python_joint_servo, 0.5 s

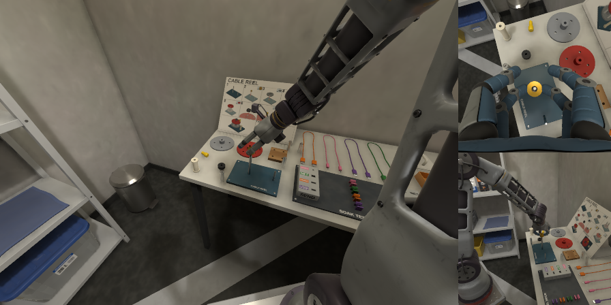R joints 12 10 129 59 34 -14, 791 18 154, 41 40 -82, 69 -73 -1, 43, tips 18 -29 147, 18 30 146, -18 18 146, -18 -19 147. Torso joints 331. Base. Head -10 39. Camera 321 175 514, 77 -14 -63, -17 -98 0
arm.servo_j([0.212, 0.181, 2.256, 1.023, 0.591, -0.237])
arm.gripper.move(0.043)
arm.move_thumb(0.018, -0.029, 0.147)
arm.move_index(0.018, 0.030, 0.146)
arm.move_middle(-0.018, 0.018, 0.146)
arm.move_ring(-0.018, -0.019, 0.147)
torso.move(0.331)
base.move(0.000, 0.000, 0.000)
head.move(-0.174, 0.677)

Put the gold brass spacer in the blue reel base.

arm.servo_j([0.214, 0.242, 2.285, 1.149, 0.554, -0.387])
arm.gripper.move(0.044)
arm.move_thumb(0.018, -0.030, 0.147)
arm.move_index(0.018, 0.030, 0.147)
arm.move_middle(-0.018, 0.005, 0.141)
arm.move_ring(-0.018, -0.005, 0.143)
